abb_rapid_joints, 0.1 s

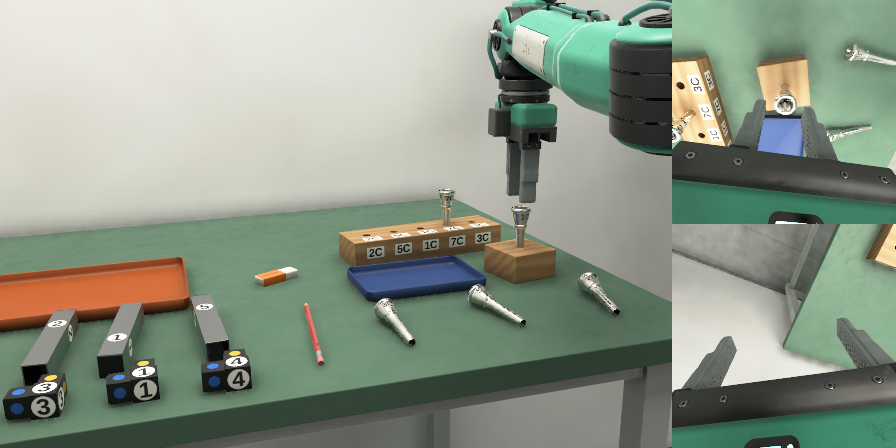R joints 99 16 -84 74 -84 98 -116, 667 -28 267, 2 3 -100, 8 100 4, 110. L joints 72 60 -69 113 83 -97 95, 528 320 121, 0 0 -100, -71 71 0, 39. Torso joints 587. Camera 140 1192 319, 62 -75 -25, -78 -63 -3
T_ROB_R: MoveAbsJ [99.1,15.7,-84.4,74.0,-83.7,97.8,-116.0], vmax, fine, tool0;
T_ROB_R: g_MoveTo 110.0;
T_ROB_L: MoveAbsJ [71.5,60.5,-69.4,113.1,83.0,-97.5,95.4], vmax, fine, tool0;
T_ROB_L: g_MoveTo 39.0;
Set_torso [586.5];

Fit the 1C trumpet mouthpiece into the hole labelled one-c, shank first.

T_ROB_L: MoveAbsJ [70.5,60.6,-69.8,113.1,82.2,-96.5,95.2], vmax, fine, tool0;
